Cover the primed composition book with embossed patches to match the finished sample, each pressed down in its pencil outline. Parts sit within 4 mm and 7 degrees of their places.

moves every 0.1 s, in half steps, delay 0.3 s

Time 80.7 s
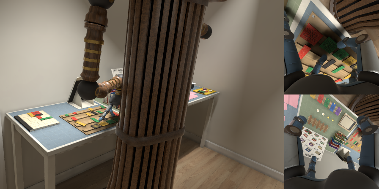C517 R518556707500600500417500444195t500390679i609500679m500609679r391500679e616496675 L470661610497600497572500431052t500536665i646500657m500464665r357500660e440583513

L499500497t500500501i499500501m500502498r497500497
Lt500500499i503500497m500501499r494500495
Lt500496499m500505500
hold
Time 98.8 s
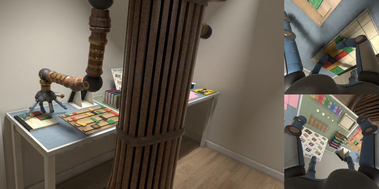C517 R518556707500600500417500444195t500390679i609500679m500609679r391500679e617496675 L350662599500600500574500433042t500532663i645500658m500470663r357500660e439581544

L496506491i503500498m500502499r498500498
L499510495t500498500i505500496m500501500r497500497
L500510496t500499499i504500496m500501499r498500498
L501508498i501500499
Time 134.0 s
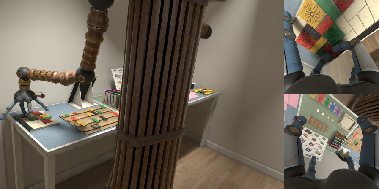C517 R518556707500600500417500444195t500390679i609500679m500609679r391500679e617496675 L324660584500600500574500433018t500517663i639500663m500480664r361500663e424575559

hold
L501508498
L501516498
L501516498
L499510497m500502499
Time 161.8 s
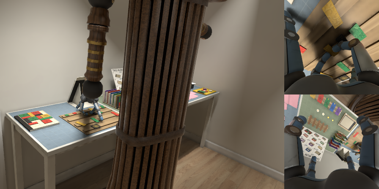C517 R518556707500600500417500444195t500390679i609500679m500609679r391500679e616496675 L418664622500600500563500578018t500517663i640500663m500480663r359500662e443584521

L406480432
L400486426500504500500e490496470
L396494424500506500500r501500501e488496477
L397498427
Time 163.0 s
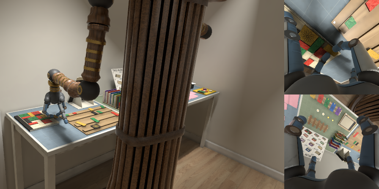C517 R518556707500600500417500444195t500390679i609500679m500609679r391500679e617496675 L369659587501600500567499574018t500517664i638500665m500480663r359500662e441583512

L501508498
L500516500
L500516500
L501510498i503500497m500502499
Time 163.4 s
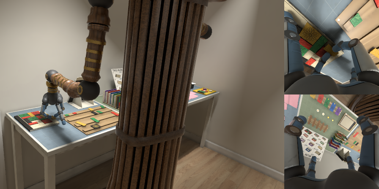C517 R518556707500600500417500444195t500390679i609500679m500609679r391500679e617496675 L367660586500600500567500574018t500517664i638500665m500480663r361500663e441583512

L501504498t500499500i501500499m500501500
Lt500501500i501500500m500499500
L499500497t500502500m500498500
Lt500503500m500497500
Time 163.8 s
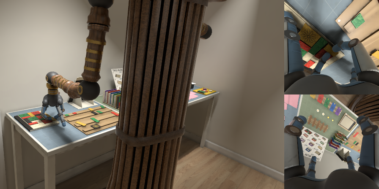C517 R518556707500600500417500444195t500390679i609500679m500609679r391500679e617496675 L367663586500600500567500574018t500517664i637500665m500480663r361500663e441583513

Lt500505500i505500496m500497500r497500498
Lt500504499i507500495m500499499r495500496
Li507500494r495500496
Lr496500497
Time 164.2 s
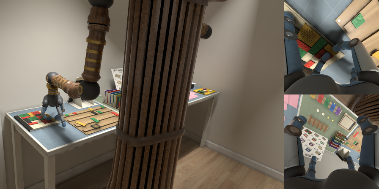C517 R518556707500600500417500444195t500390679i609500679m500609679r391500679e617496675 L367663586500600500567500574021t500519664i637500665m500478664r361500663e441583513

Li503500497r497500498
Li505500496
hold
hold
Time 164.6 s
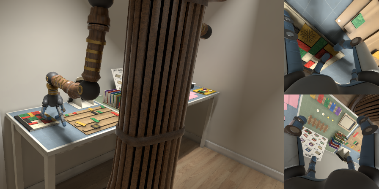C517 R518556707500600500417500444195t500390679i609500679m500609679r391500679e617496675 L367663586500600500567500574026t500523663i642500661m500477663r356500659e441583513

L499496497t500495500i501500499m500505500
L499492497
Lt500495500m500505500
Lt500495500m500505500
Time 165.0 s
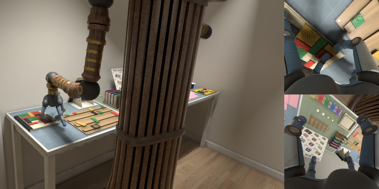C517 R518556707500600500417500444195t500390679i609500679m500609679r391500679e617496675 L367663586500600500567500574026t500523663i646500658m500477663r354500658e441583513

L501506498t500495500m500505500
L501510498t500495500m500505500
L499510497t500499500i499500501m500501499
L499508497t500499500i497500502m500501499r501500501
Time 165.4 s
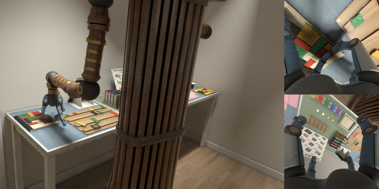C517 R518556707500600500417500444195t500390679i609500679m500609679r391500679e617496675 L367662586500600500567500574015t500517663i646500657m500483663r354500658e441583512

L499506497i499500501m500501500
Li499500501
Li499500501r501500501
hold
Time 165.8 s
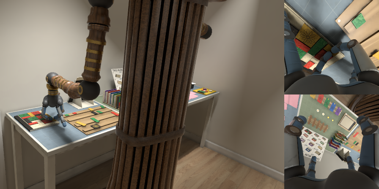C517 R518556707500600500417500444195t500390679i609500679m500609679r391500679e617496675 L367664586500600500567500574006t500512662i645500658m500487662r354500658e441583513

hold
L512492500t500502501m500498501
L528478503t500506501i501500499m500494501e497498475
L559470507t500510501i503500498m500489501r499500499
L588470513t500510500i503500497m500489500r498500498
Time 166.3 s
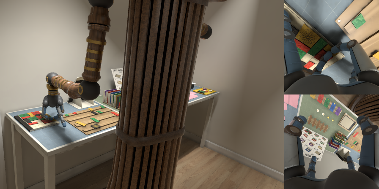C517 R518557707500600500417500444195t500390679i609500679m500609679r391500679e616496675 L367664586500600500567500574004t500512662i643500660m500488661r356500659e441583513

L606476517501502498500t500507500
L614484520i501500499
L616490521i505500496m500499501e500492469
L615494522499502497500i505500496e496494479
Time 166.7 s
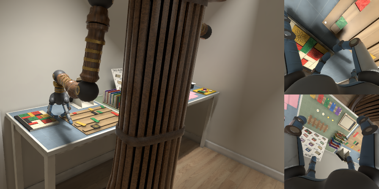C517 R518556707500600500417500444195t500390679i609500679m500609679r391500679e617496675 L380659589499600500567500575022t500521663i645500658m500479662r356500659e441582504

L616496521i502500498e498496487
L616498521501502498500
L612504519i500500499
L602508517
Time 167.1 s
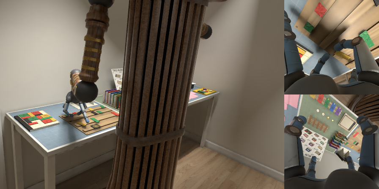C517 R518556707500600500417500444195t500390679i609500679m500609679r391500679e616496675 L405656593499600500568501574029t500524663i646500658m500476663r356500659e441580495

L575512515i504500496
L546512509
L522508502i505500496
Li505500496
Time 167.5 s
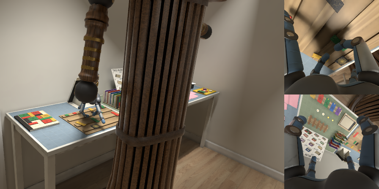C517 R518556707500600500417500444195t500390679i609500679m500609679r391500679e616496675 L429657598499600500568501573029t500524663i642500661m500476663r356500659e442580494

hold
Li501500499
L499502497
L499514497
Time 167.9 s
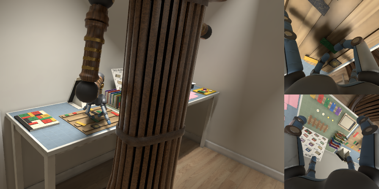C517 R518557707500600500417500444195t500390679i609500679m500609679r391500679e616496675 L436659600499600500568500573029t500524663i645500658m500476663r356500659e442580495

L499524497
L501522498e494502506
L499516497
hold
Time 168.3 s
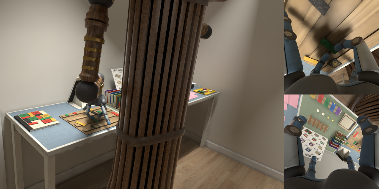C517 R518556707500600500417500444195t500390679i609500679m500609679r391500679e616496675 L436660599500600500568500573029t500524663i645500659m500476663r356500659e442580495

hold
Lt500497500i501500499m500503500r498500498
Lt500492500m500505500
Lt500490500m500506500
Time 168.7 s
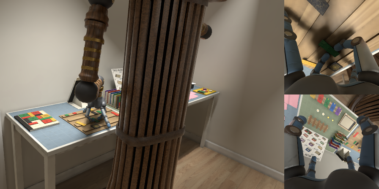C517 R518556707500600500417500444195t500390679i609500679m500609679r391500679e616496675 L436664599500600500568500573029t500524663i645500659m500476663r356500659e442580496

Lt500495500m500506499
Lm500502500
Lt500499498i501500499m500503497r498500498
Li499500500r499500499
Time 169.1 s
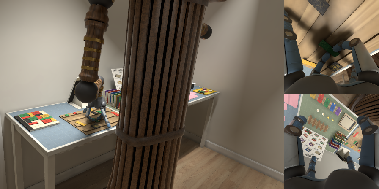C517 R518556707500600500417500444195t500390679i609500679m500609679r391500679e616496675 L436664599500600500568500573018t500517663i644500659m500480663r357500660e442580496

Li499500501r500500499
Lr500500499
hold
hold
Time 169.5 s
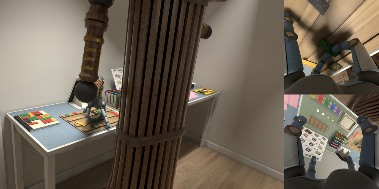C517 R518556707500600500417500444195t500390679i609500679m500609679r391500679e616496675 L436664599500600500568500573018t500517663i641500662m500480663r358500661e442580496

L487488499
L468478502
L439474505
L412478508498500499500
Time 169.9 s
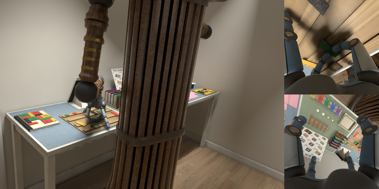C517 R518556707500600500417500444195t500390679i609500679m500609679r391500679e616496675 L436663599500600500568500573018t500517663i643500661m500480663r363500665e442580496

L393484511
L386488511
L384490510500498500500
L385492508498498499500
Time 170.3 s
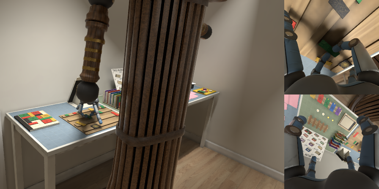C517 R518556707500600500417500444195t500390679i609500679m500609679r391500679e616496675 L420658601500600500568500573018t500517663i643500661m500480663r363500665e442581498

L383496509
L383498512
L383500512499498502500
L384500510i499500500m500502499r495500496
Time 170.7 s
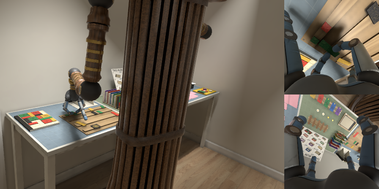C517 R518556707500600500417500444195t500390679i609500679m500609679r391500679e616496675 L395657604502600499568499573018t500517663i643500661m500480663r363500665e443583510

L384500510
L384502510
L389506510499500502500i498500502e464476611
L397508508e457470603
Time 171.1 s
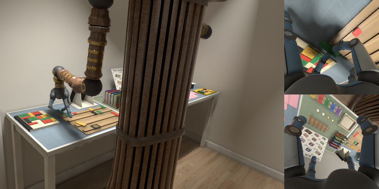C517 R518556707500600500417500444195t500390679i609500679m500609679r391500679e617496675 L369657607503600499567499574018t500517663i641500662m500480663r362500665e440583530

L423508508
L449508504
L474504501
hold
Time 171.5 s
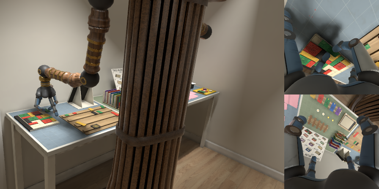C517 R518556707500600500417500444195t500390679i609500679m500609679r391500679e617496675 L346659609505600499567498574018t500517663i640500663m500480663r360500663e432578554

hold
hold
L500510500
L500518500
